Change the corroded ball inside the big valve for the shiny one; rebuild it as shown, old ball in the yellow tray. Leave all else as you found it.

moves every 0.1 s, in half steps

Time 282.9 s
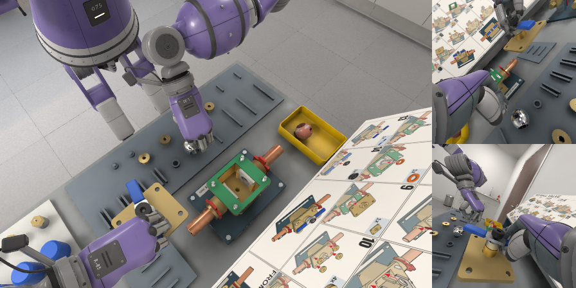C562 R475617271530589536581457539000t516545621i524551624m505541618r489543556e390553279 L488632321506600503455500589000t521453588i517448626m505456581r489460573e533580389

Lt501507510m500498505r499498505
Lt500505508m500497505r499498505
Lt499505508m500497505r500498505
Lt499505508m500497505r500498505
Lt499506507m500497505r500497505
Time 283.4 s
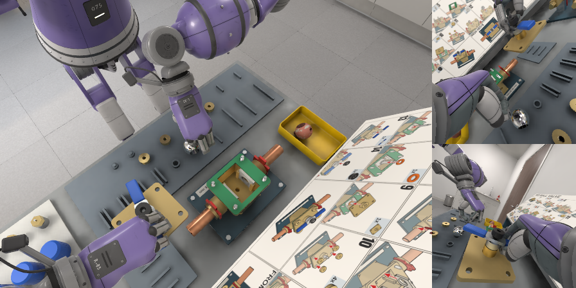C562 R475617271530589536581457539000t516545621i524551624m505541618r489543556e390553279 L488632321506600503455500589000t521463601i518453624m505452588r488457581e533580389

Lt499507507m500496505r500497505
Lt499507507m500496505r500497505
Lt499505506m500496505r500496505
Lt501505506m500495505r500496505
Lt501506506m500495505r500496505
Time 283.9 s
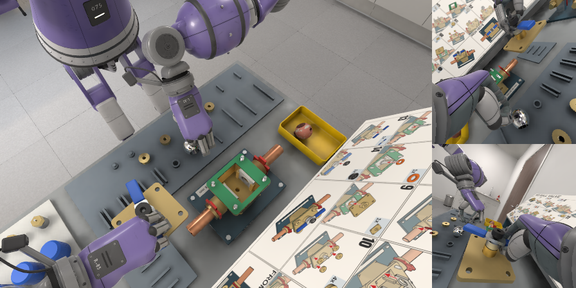C562 R475617271530589536581457539000t516545621i524551624m505541618r489543556e390553279 L488632321506600503455500589009t520473613i518453624m505445598r488451590e533580389

Lt499506505m500495504r500496505
Lt497506505m500495504r500495504
Lt497507504m500494504r500495504
Lt498508503m500494504r500495504
Lt499509503m500494504r500495504
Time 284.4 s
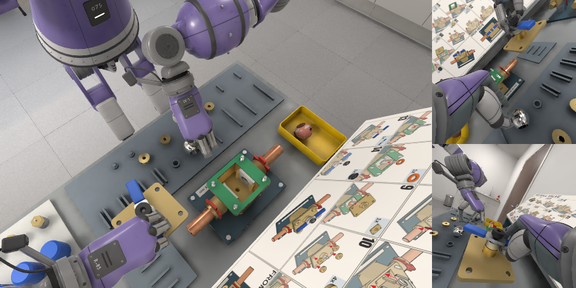C562 R475617271530589536581457539000t516545621i524551624m505541618r489543556e390553279 L488632321506600503455500589024t517484621i518453624m505436605r488444597e533580389

Lt499508503m500494504r500494504
Lt499508502m500494503r500494504
Lt499508501m499493503r500494503
Lm499493503r500494503
Lm500493503r500494503
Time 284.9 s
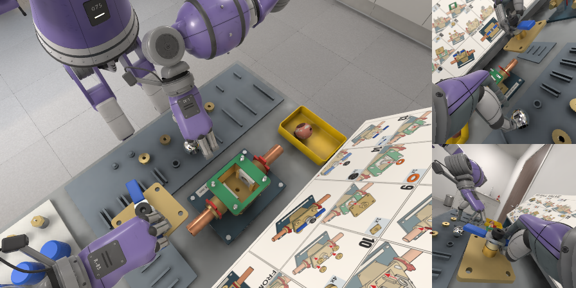C562 R475617271530589536581457539000t516545621i524551624m505541618r489543556e390553279 L488632321506600503455500589041t516496624i518453624m505427610r488435603e533580389

Lt499503500m500493502r500494503
Lt499503500m500493502r500495502
Lt499503500m500495502r500496502
Lm500497502r500498502
Lm500498502r500498502
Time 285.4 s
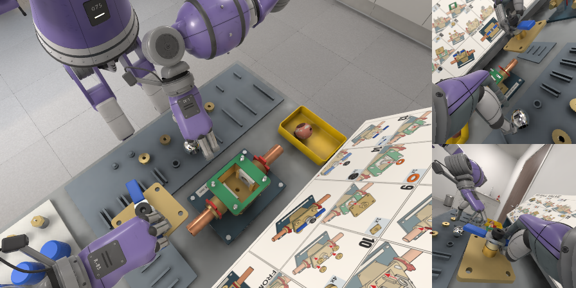C562 R475617271530589536581457539000t516545621i524551624m505541618r489543556e390553279 L488632321506600503455500589052t515501624i518453624m504416615r488426608e533580389

Lm500498502r500498502
Lm500498502r500498502
Lm500498502r500498502
Lm500497502r500498502
Lr500498502
Lm500497502r500498502
Lr500498502
Lm500497502r500498502
Lm500497501r500498502
Lm500497501r500498502
Lm500497501r500498502
Lm500498501r500497501
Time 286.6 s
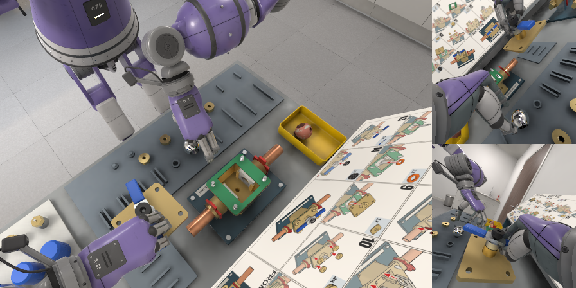C562 R475617271530589536581457539000t516545621i524551624m505541618r489543556e390553279 L488632321506600503455500589057t515501624i518453624m504406621r488417616e533580389

Lm500498501r500497501
Lm500498501r500497501
Lm500498501r500498501
Lm500498501r500498501
Lm500498501r500498501
Lm500496502r500496502
L500506500499500501500m500495502r500496502
L500512500m500495502r500496502
L499520501m500495501r500495502
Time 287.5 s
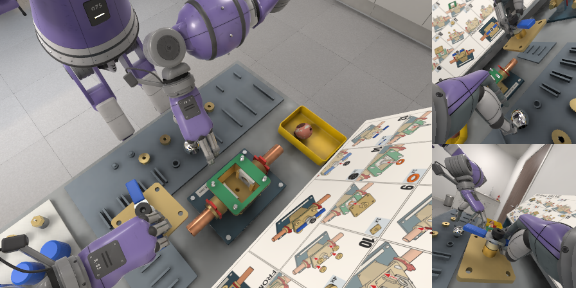C562 R475617271530589536581457539000t516545621i524551624m505541618r489543556e390553279 L488633321505600502455500589061t514501624i518453624m504397625r488409619e533581390

L499526501r500495501
L499528501r500495501
L500526500r500495501
L499526501r500495501
L499524501r500495501e497504500
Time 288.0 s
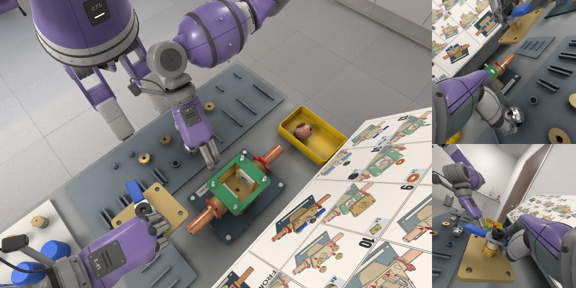C562 R475617271530589536581457539000t516545621i524551624m505541618r489543556e390553279 L487640321505600502455500589063t514501624i518453624m504394625r488401621e531584391

L499522501t501499500r500494500
L500518503r500494500
L499514504
L497510506
L497506503
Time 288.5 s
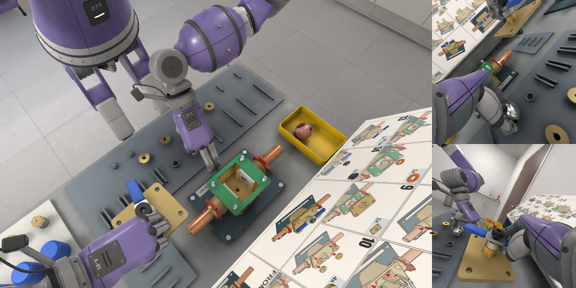C562 R475617271530589536581457539000t516545621i524551624m505541618r489543556e390552279 L487645321505600502455500589062t515501624i518453624m504394625r488393622e531586392

L499502501
hold
hold
Lt500484500
hold
hold
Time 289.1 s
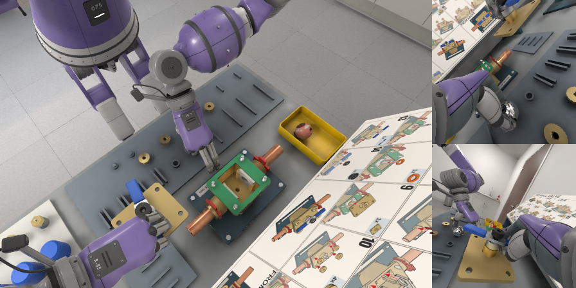C562 R475617271530589536581457539000t516545621i524551624m505541618r489543556e390552279 L487645322505600502455500589055t515494624i518453624m504394625r488393622e531586392

Lt500483499
Lt500483499
Lt499484499i500501499
Lt500487499i500504499
Lt502488499
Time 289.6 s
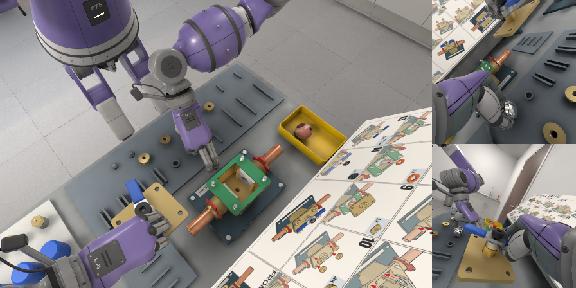C562 R475617271530589536581457539000t516545621i524551624m505541618r489543556e390552279 L487645322505600502455500589050t513487624i517451625m504394625r488393622e531586392

Lt503488499
hold
hold
L503498497
L503496497
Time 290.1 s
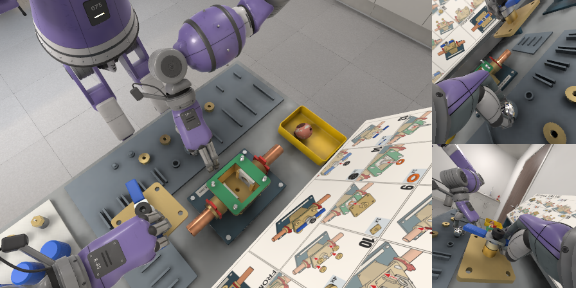C562 R475617271530589536581457539000t516545621i524551624m505541618r489543556e390552279 L487645322505600502455500589049t514486624i517450625m504394625r488393622e531586392

L501490499
L500486500
L500480500
L500480500
L500488500
